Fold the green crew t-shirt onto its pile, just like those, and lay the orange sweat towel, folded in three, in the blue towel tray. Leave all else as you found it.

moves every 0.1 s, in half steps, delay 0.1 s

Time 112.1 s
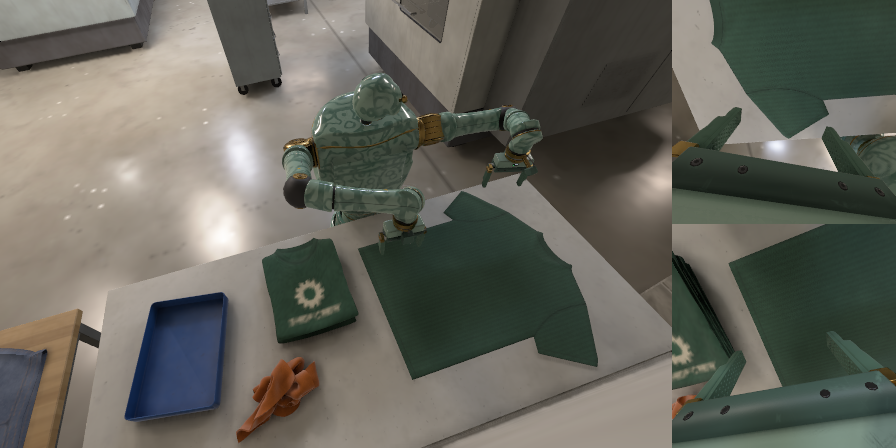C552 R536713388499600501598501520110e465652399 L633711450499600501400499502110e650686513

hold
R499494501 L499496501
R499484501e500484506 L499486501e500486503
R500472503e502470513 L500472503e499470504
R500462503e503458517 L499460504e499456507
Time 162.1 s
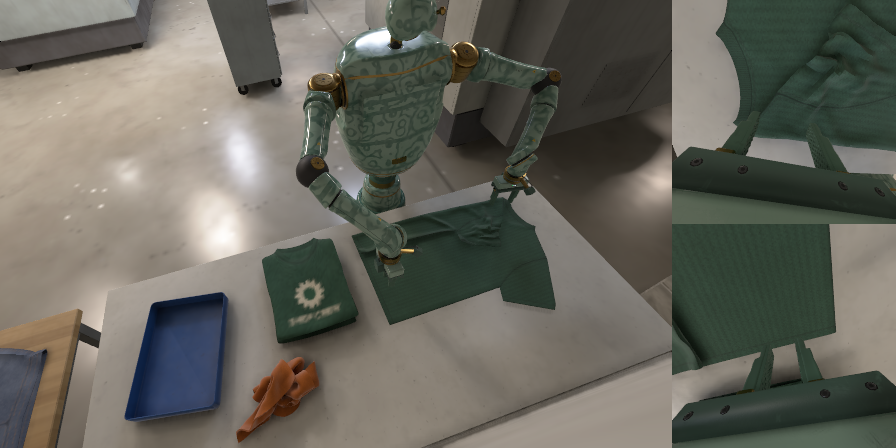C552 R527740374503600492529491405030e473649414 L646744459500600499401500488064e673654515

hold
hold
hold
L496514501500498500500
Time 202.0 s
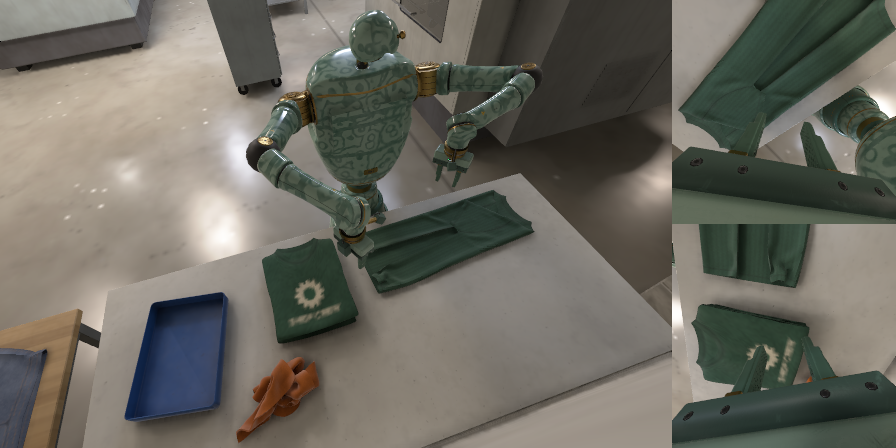C552 R499700371500600500566500425048e443633415 L581699445500600500416500555048e639635489

R510518501500520500500 L486508500500494500500
R510520504500520500497 L486508500500492500500
R510520504500524500500 L483508500500492500500
R511520503500526500500 L483508500500492500500
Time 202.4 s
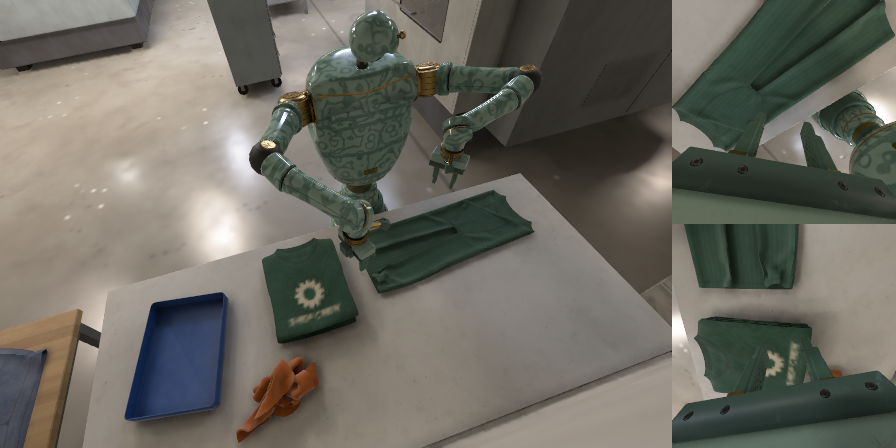C552 R501704372500600500554500416045e444635414 L578701445500600500414500551048e637635486

R513524504500528500500 L482510499500492500500
R516526504500530500500 L480510500499490501497
R516526504499532499500 L477510500499490501497
R516526504499532499497 L477512500500490500500
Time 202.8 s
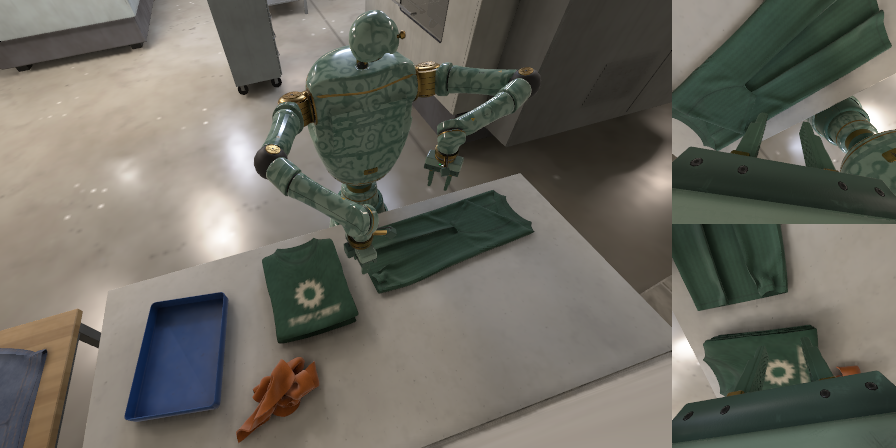C552 R504710372500600500535500406045e447638414 L574703445500600500410500545045e635635483

R516526504501532499500 L477512500500490500500
R516530504501534499500 L477512500500488500500
R517530506500536500500 L477514500500488500500
R516530504500536500500 L476514499500488500500
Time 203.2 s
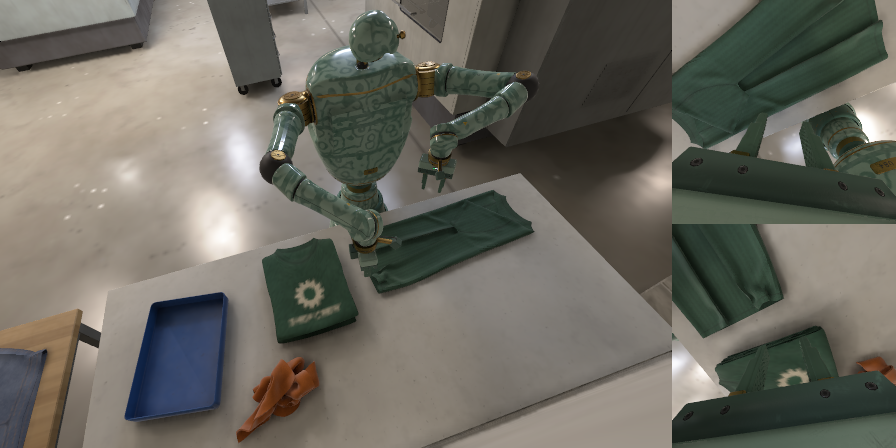C552 R508716373500600500510500401042e450643413 L570706444501600500407501537045e632635479

R517530503500536500500 L476514499500488503500
R518532504500538500496 L476514499499488501500
R518532504499538499500 L476514499500488500500
R518532507499536499497 L475514500500490500500
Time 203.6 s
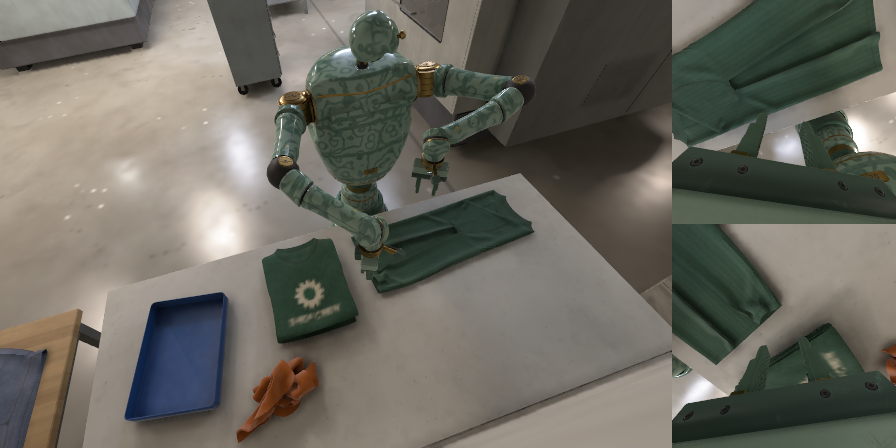C552 R511723374500600500482500402038e453647412 L564709444500600500404500529045e629636474

R517532506500538500500 L475514500500490500500
R518532504500538500500 L475512500500488500497
R518530504500536500500 L475512500500488500500
R516530504500536500497 L476514499499488501500
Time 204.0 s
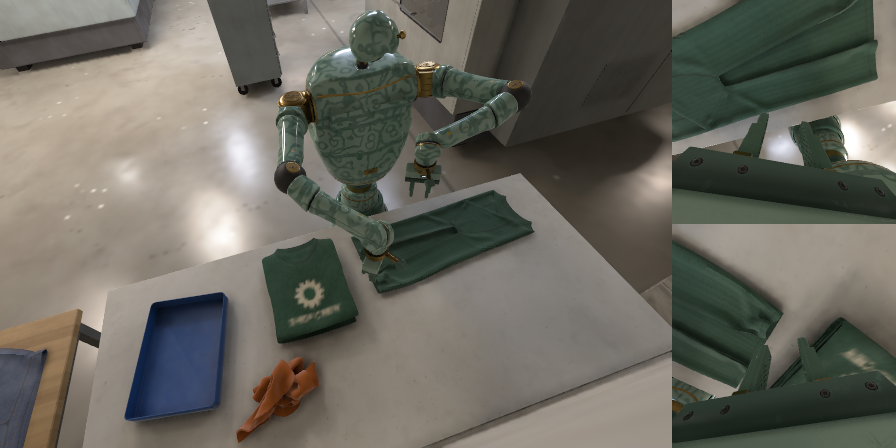C552 R515730375500600500455500410037e457652413 L559713444501600500402500520042e624637469

R517530506500536500500 L476514499499488501500
R517528506499534499500 L477512500500488500500
R517528506499534499500 L477512500500490500500
R514528503500532500500 L477512500500490500500
